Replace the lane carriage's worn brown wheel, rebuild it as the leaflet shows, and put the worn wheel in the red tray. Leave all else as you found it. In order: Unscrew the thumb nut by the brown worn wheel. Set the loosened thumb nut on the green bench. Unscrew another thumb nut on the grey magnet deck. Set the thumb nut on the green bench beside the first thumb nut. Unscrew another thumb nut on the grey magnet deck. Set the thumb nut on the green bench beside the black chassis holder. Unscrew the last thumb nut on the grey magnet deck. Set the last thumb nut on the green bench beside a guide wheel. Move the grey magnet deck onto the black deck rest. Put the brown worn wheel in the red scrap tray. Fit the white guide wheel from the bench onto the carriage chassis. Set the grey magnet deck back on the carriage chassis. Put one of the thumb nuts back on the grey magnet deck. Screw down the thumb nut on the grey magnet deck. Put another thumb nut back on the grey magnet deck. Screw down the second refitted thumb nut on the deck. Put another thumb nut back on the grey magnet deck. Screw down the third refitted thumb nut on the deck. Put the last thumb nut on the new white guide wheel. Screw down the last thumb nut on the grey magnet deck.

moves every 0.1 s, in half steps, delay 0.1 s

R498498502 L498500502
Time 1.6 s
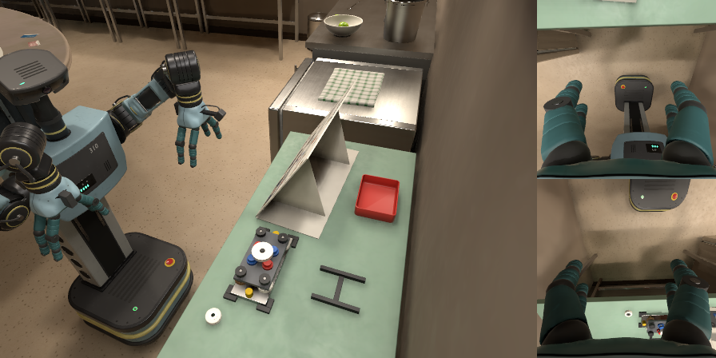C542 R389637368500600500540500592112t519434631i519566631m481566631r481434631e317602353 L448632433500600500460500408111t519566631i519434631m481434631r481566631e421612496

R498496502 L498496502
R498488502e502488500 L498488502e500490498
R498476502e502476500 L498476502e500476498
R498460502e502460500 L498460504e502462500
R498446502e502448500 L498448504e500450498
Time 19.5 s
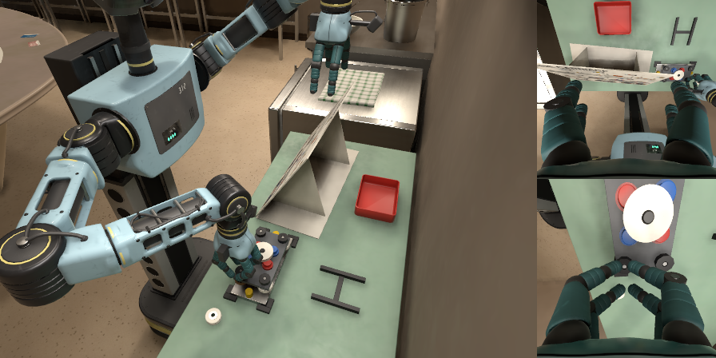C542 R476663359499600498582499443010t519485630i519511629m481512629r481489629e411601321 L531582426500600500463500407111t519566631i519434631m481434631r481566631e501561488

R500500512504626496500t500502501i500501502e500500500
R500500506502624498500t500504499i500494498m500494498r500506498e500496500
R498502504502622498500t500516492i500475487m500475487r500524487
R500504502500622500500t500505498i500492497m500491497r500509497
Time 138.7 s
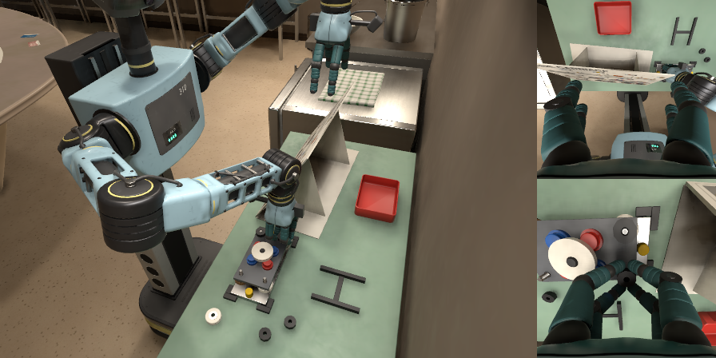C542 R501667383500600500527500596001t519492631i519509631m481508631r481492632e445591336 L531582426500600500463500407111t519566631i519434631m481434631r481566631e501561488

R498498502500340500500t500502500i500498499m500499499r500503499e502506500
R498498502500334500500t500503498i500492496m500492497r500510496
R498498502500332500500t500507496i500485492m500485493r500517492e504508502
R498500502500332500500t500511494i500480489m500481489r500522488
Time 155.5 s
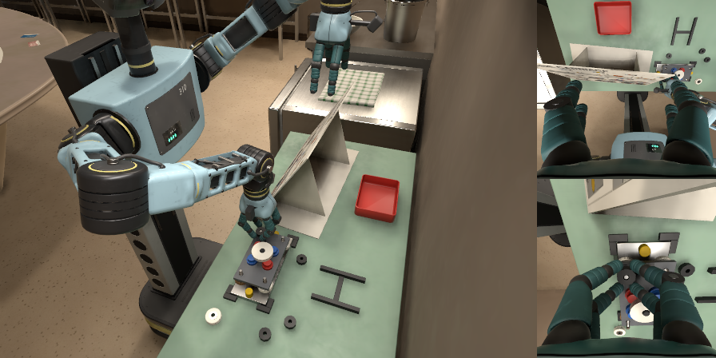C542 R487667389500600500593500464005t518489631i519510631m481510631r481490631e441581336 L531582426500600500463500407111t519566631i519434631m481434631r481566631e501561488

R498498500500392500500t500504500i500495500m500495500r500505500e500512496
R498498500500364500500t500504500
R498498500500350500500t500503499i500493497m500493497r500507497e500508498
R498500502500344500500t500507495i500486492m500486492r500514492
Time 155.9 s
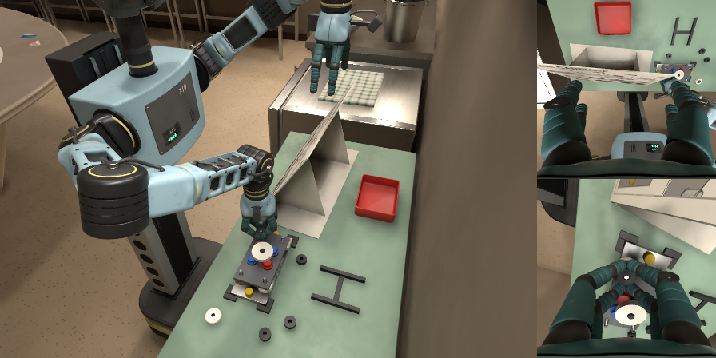C542 R487667389500600500598500517000t519493631i519508632m481506632r481493632e441583335 L531582426500600500463500407111t519566631i519434631m481434631r481566631e501561488

R498500502500340500500t500511493i500480488m500481488r500520488
R498500502498340500500t500510494i500482489m500482489r500519489e502510498
R498498502498340500500t500510495i500482490m500482489
R498498502498340500500m500482490r500519490e502508498
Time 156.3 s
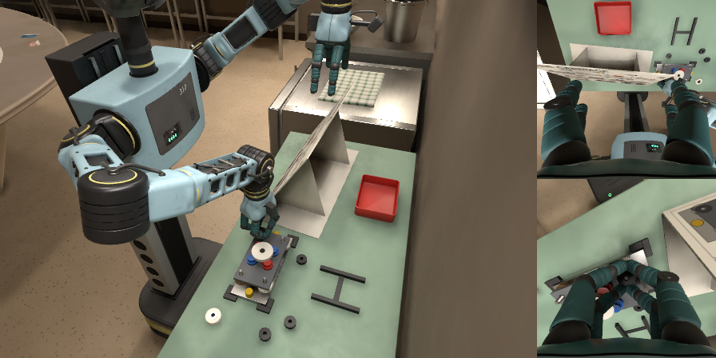C542 R488667389500600500553500585000t519495629i519506630m481505630r481494631e441585335 L531582426500600500463500407111t519566631i519434631m481434631r481566631e501561488

R498498502500340500500
R498498502500340500500e500506498
R498498500500340500500
R498498500500340500500
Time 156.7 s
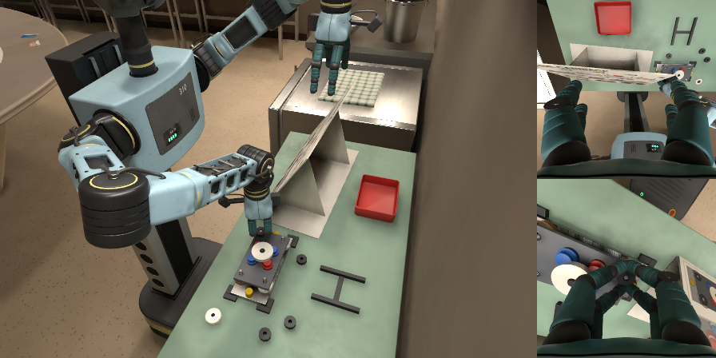C542 R487667389500600500472500596000t519495629i519506630m481505630r481494631e440586334 L531582426500600500463500407111t519566631i519434631m481434631r481566631e501561488

R498498502498340500500e502506500
R498498502500340500500
R498498502500340500500e502502500
R498498502500340500500
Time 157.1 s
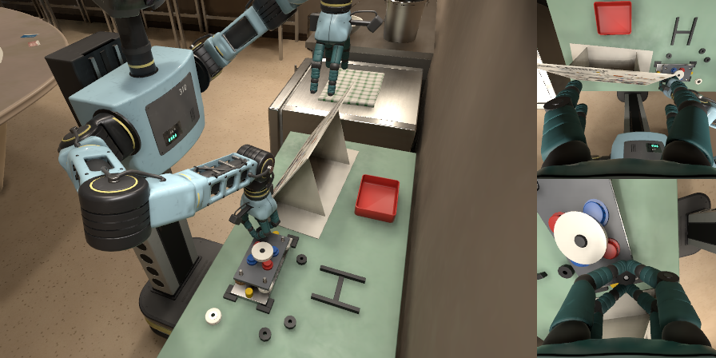C542 R487667389500600500409500542000t519495629i519506630m481505630r481494631e440587334 L531582426500600500463500407111t519566631i519434631m481434631r481566631e501561488

R498498502500340498500
R498498502500340498500e500502500
R498498502500348498500
R498498502500388500500
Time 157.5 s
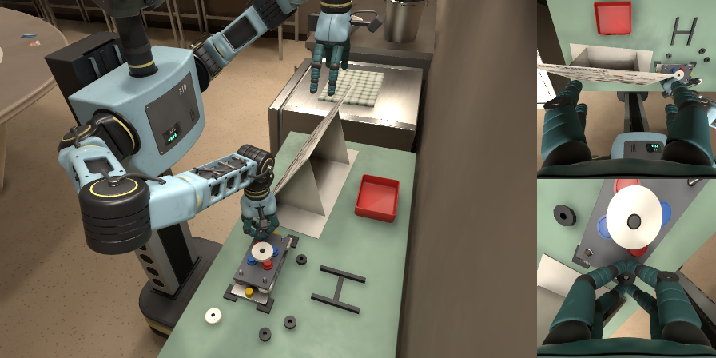C542 R487667389500600500408500460000t519495629i519506630m481505630r481494631e440588334 L531582426500600500463500407111t519566631i519434631m481434631r481566631e501561488

R498498502500432500500
hold
Rt500508497i500484492m500485492r500516492
Rt500506498i500487494m500487494r500514493
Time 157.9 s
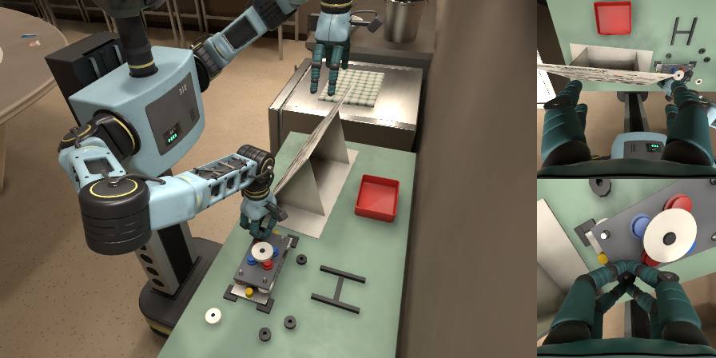C542 R487667389500600500430500428000t519495629i519506630m481505630r481494631e440588334 L531582426500600500463500407111t519566631i519434631m481434631r481566631e501561488

hold
R498500502500504500500i500487494m500487494
R498500502500516500500t500503499i500491496m500492496r500509496
R498500502500536500500t500498500i500500498m500500498r500501498
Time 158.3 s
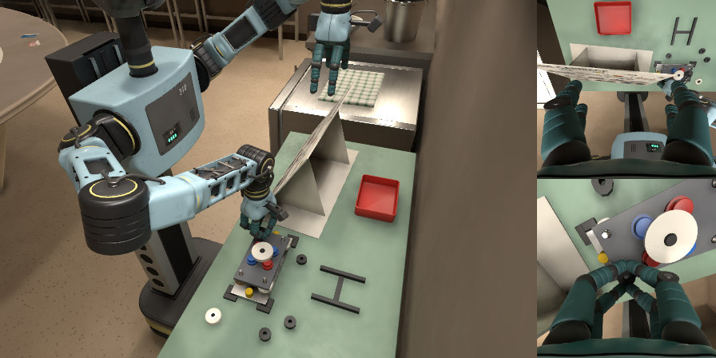C542 R487667389500600500429500429000t519494630i519506631m481505631r481494631e440588334 L531582426500600500463500407111t519566631i519434631m481434631r481566631e501561488

R498500502500576500500t500494501i500505500m500506500r500495500
R498500502500616500500t500494501i500506500m500506500r500494500e504494504
R498498502500646500500i500505501
R498498502498660500500i500504501
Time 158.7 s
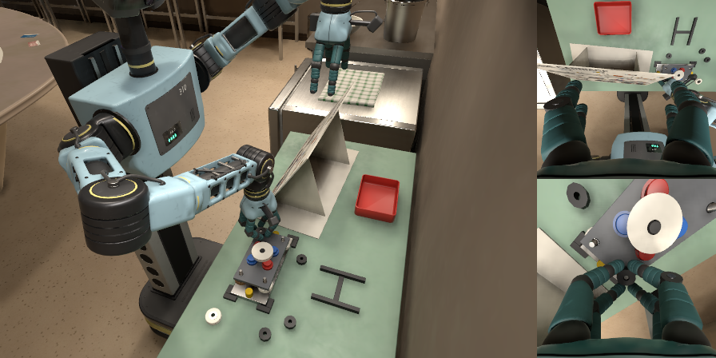C542 R487667389500600501404500472006t519489631i519511630m481511631r481489631e440588334 L531582426500600500463500407111t519566631i519434631m481434631r481566631e501561488

R498498502498664500500e504492504
R500500502500666500500i500501500
R500500500500666500500e502490504
R500498500500668500500
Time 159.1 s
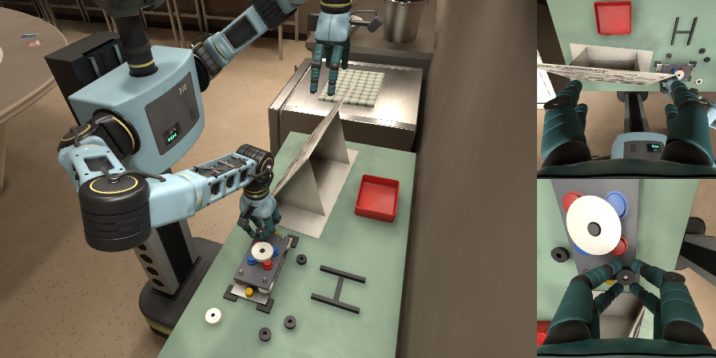C542 R487667389500600500417500555009t519488631i519513631m481512631r481488631e440587334 L531582426500600500463500407111t519566631i519434631m481434631r481566631e501561488

R498498500500668500500
R498498502500668500500e502490504
R498500502500668500500
R498500502500668500500
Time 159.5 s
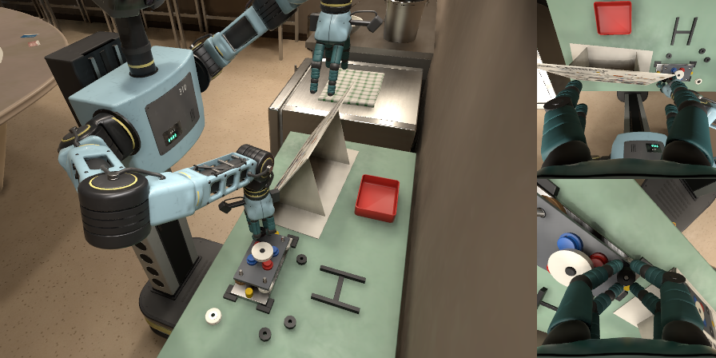C542 R487667389500600500490500600008t519488631i519513631m481512631r481488631e441585335 L531582426500600500463500407111t519566631i519434631m481434631r481566631e501561488

R498498502500668500500e502490504
R498498502502666500500
R498498502502666500500e502486506
R498500502500666500500
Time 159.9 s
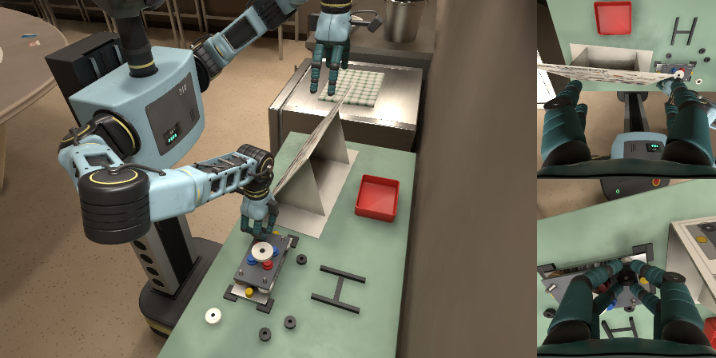C542 R487667389500600500571500571008t519488631i519513631m481512631r481488631e441584335 L531582426500600500463500407111t519566631i519434631m481434631r481566631e501561488

R498500500500668500500
R500498500500660500500e504490506
R500498500500620500500
hold
